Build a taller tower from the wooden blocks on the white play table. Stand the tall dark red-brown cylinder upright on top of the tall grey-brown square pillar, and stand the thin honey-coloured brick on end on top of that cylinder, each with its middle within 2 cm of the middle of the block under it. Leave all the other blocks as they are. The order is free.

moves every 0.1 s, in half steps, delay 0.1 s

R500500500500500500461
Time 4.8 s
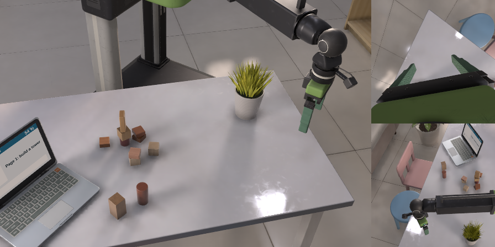C543 R604727496500600500448500415110e591660517

R494500497497504499500
R485500492495508498500
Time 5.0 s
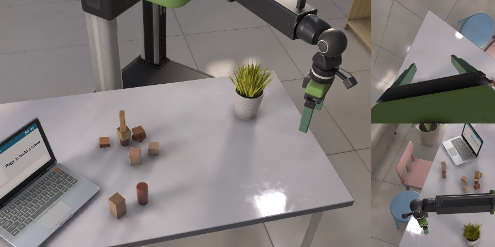C543 R604727496500600500448500415099e591660517

R466498482489516497500
R445498473481524494500
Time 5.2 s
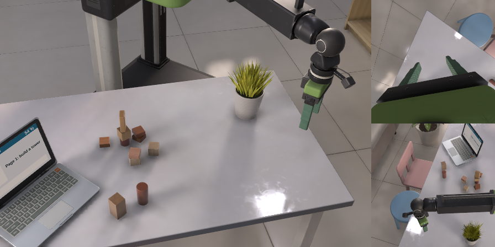C543 R603727495501600498445499416071e589660517

R427494464476532493500
R417492463473536492500
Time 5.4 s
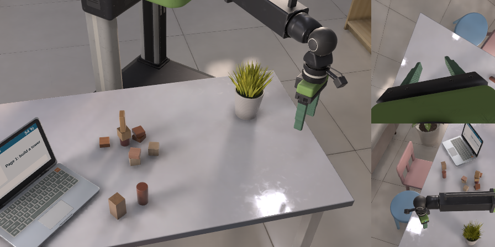C543 R598727492502600492439495421071e585660518

R411490461473536492500
R407486461473536492500
